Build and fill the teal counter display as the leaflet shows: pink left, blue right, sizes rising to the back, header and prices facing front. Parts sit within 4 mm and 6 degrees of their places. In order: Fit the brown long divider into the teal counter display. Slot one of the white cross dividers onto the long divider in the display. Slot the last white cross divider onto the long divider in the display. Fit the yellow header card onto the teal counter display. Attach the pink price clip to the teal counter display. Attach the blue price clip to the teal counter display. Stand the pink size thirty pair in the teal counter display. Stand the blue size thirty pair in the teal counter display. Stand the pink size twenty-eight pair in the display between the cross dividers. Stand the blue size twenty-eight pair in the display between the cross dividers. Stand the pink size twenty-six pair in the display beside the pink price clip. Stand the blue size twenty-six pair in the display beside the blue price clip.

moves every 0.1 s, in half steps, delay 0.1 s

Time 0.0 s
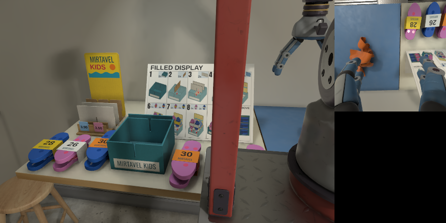C524 R597546421500600499402500522126t518426647i518574647m482574647r482426647e575418357

hold
Rt500504500i500496500m500496500r500504500
R500498500t500507500i500493500m500493500r500507500
Rt500510500i500491500m500491500r500509500
Rt500510500i500490500m500490500r500510500
Rt500508500i500490500m500490500r500510500
Rt500506500i500490500m500490500r500510500
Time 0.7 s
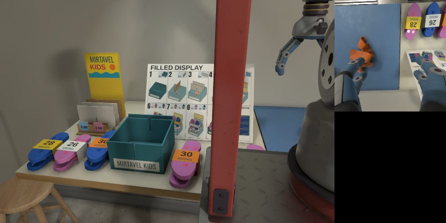C524 R597546421500600499402500522109t518437647i518563647m482563647r482437647e575417357

Rt500505500i500489500m500489500r500511500
Rt500506500i500489500m500489500r500511500 B500501500
Rt500507500i500489500m500489500r500511500 B500504498
Rt500508500i500489500m500489500r500511500 B500508496
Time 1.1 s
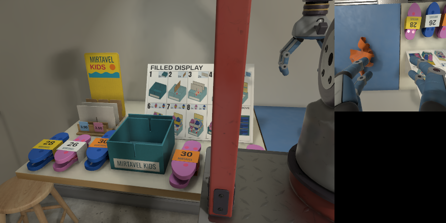C524 R597546421500600499402500522088t518445647i518550647m482550647r482450647e575417357

Rt500508500i500489500m500489500r500511500 B500513494
Rt500508500i500489500m500489500r500511500 B500517492
Rt500508500i500489500m500489500r500511500 B499522490
Rt500508500i500489500m500489500r500511500 B499526488
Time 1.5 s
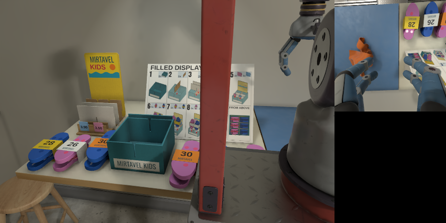C524 R594546421500600499403500524065t518456647i518537647m482537647r482463647e572417358

Rt500509500i500488500m500488500r500512500 B499530486
Rt500510499i500488499m500488499r500512499 B499534485
Rt500511499i500488499m500488499r500512499 B498538483
Rt500511500i500494500m500494500r500506500 B497542481
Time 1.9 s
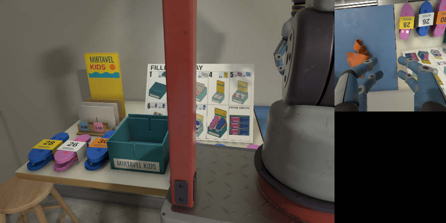C524 R588546422500600499404500528039t518467647i518523647m482523647r482477647e563417359

Rt500511500i500495500m500495500r500505500 B497546479
Rt500511500i500496500m500496500r500504500 B496549478
Rt500505500i500498500m500498500r500502500 B494553476
Rt500507497i500487495m500487495r500513495 B493556474
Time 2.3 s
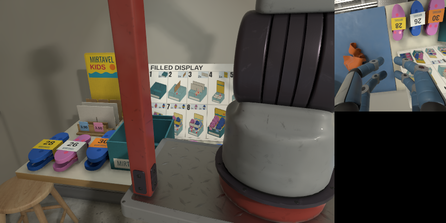C524 R578546422500600499406500533017t518481646i518515647m482515647r482485647e549418361

Rt500501500i500499500m500499500r500501500 B491559473
Rt500503501 B490562473
Rt500506498i500493497m500493497r500507497 B489565472
Rt500499501i500502501m500502501r500498501 B486567470
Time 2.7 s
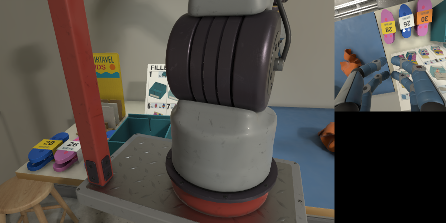C524 R565546422500600499409500541009t518486646i518511646m482511646r482489646e531417364

Rt500501500i500499500m500499500r500501500 B484568469
Rt500498501i500506502m500505502r500495502 B482570469
B480571468
Ri500503501m500503501r500497501 B479572467
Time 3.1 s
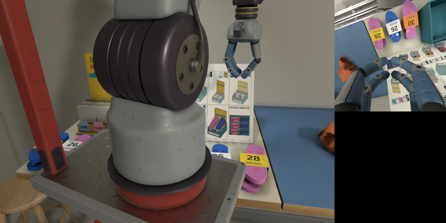C524 R546546421500600499413500550007t518488646i518511646m482510646r482490646e503417367

Rt500500501 B477572467
B474572467
B472572467
B470571467
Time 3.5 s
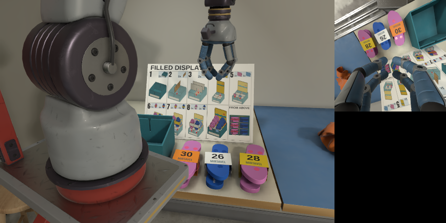C524 R529546419500600499418500557009t518487647i518513646m482512646r482488646e485417368

B469570467
B468569467
B467567468
B466564469
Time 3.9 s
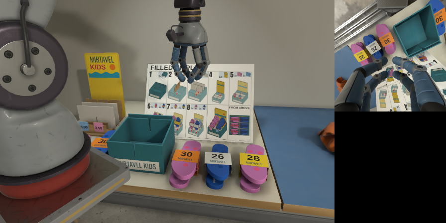C524 R509546416500600499424500565009t518487647i518513646m482512646r482488646e460418369

B465562469
B464560469
B464557470
B464554472
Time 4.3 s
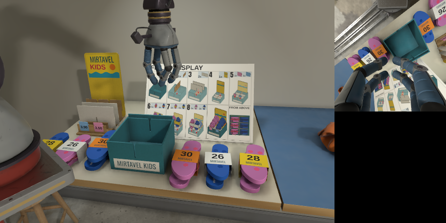C524 R489546412499600499430500572009t518487647i518513646m482512646r482488646e436417370

B465551473
B466548474
B467544475
B468541477
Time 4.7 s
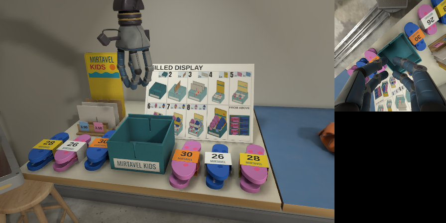C524 R471546407499600500436500577009t518487647i518513646m482512646r482488646e415417370

B469538478
B471534480
B473530481
B476527483
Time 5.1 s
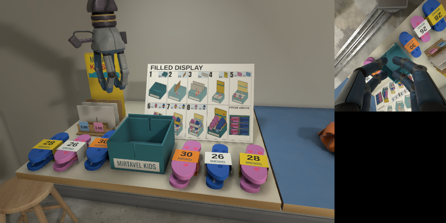C524 R456546403499600500442500581009t518487647i518513646m482512646r482488646e398417369

B478525485
B480521487
B483517489
B486514491
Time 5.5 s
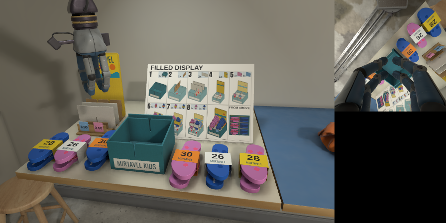C524 R446546399499600500445500584009t518487647i518513646m482512646r482488646e386417369

B489511493
B492508495
B495505497
hold
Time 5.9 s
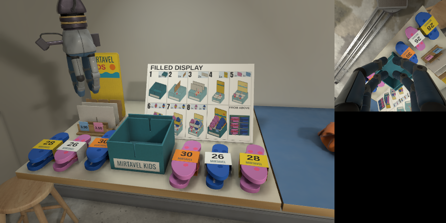C524 R441546398499600500447500585009t518487647i518513646m482512646r482488646e380417368

hold
hold
hold
R499500502
R496506518502504501500
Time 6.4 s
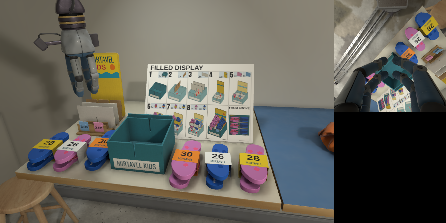C524 R440546398499600500447500585009t518487647i518513646m482512646r482488646e380417368

R492512537502508501500
R488518561504514501500
R483524579506518500500
R480530592506522500500
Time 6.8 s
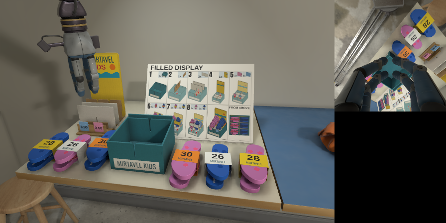C524 R439548405499600501452499588009t518487647i518513646m482512646r482488646e381419372

R478530598506522502500
R480530601508522502500
R480530599508522501500
R478530598508522501500
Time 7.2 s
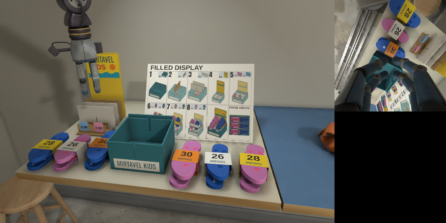C524 R435555426499600505467495594009t518487647i518513646m482512646r482488646e385423383

R478530600508524501500
R480530601508524501500
R480530601508522501500
R478530600508522501500
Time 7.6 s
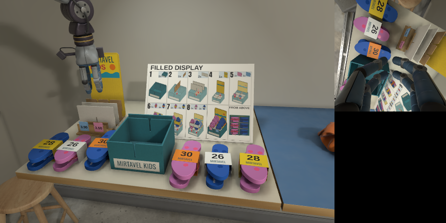C524 R431561447500600510484490598009t518487647i518513646m482512646r482488646e386429395

R478530600508522501500
R478532600508522501500
R478532600508522501500
R480530601508524502500
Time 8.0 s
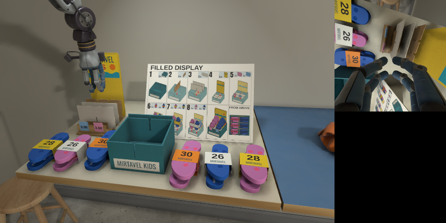C524 R426568469502599514500486599009t518487647i518513646m482512646r482488646e387437408

R481532597508522502500
R482536587508520502500
R483540570506516500500
R489542545504510499500
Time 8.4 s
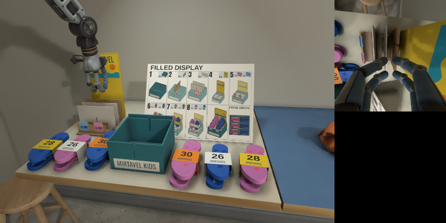C524 R422575489503598518517481597009t518487647i518513646m482512646r482488646e386446420

R496538520
R501522504
hold
hold
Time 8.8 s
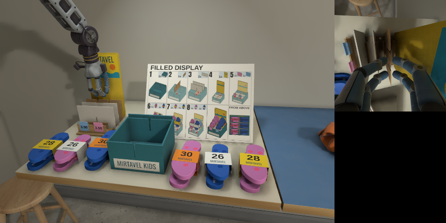C524 R421582496505598520521480596009t518487647i518513646m482512646r482488646e386453426

R500500500
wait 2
R502512507
R502526513
R501534511
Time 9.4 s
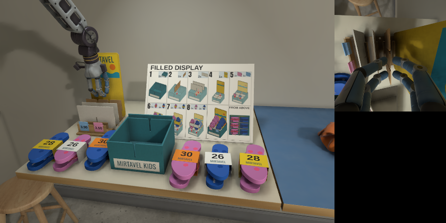C524 R421583496505598520521479596009t518487647i518513646m482512646r482488646e386453426

R501534504
R502532501
R500528500
R500516500
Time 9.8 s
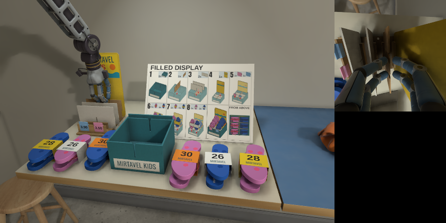C524 R422590497504598520521479596009t518487647i518513646m482512646r482488646e388458430

hold
hold
Rt500503500i500499500m500499500r500501500
Rt500506500i500495500m500495500r500505500
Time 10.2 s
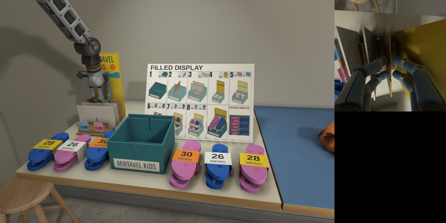C524 R422592498504598520521479596009t518487647i518513646m482512646r482488646e388460430

Rt500506500
Rt500506500i500495500m500495500r500505500
R500496500t500501499i500499500m500499500r500505500
R500480500t500512494i500483492m500483492r500515492
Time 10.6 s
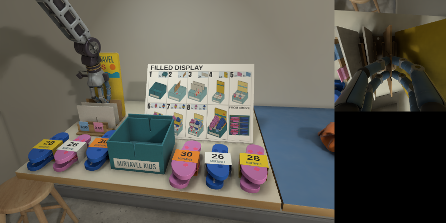C524 R422592497504598520521479596001t518493648i518509647m482509647r482492647e388460430

R500462500502500501500t500523486i500468480m500468480r500530481
R503440497502498501500t500530480i500459469m500459469r500538470
R507426492499494502500r500537472
R519416479498486499500t500528481
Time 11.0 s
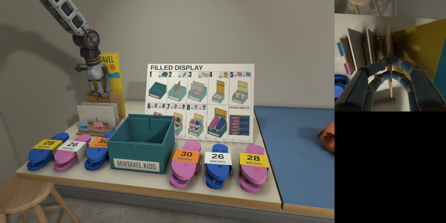C524 R422582497504598521520479596000t518495646i518507646m482507646r482495645e387455427

R530414466499476497500i500461471m500461471
R538412456499468497500t500527482
R541414450496466499500
R542428449496464499500
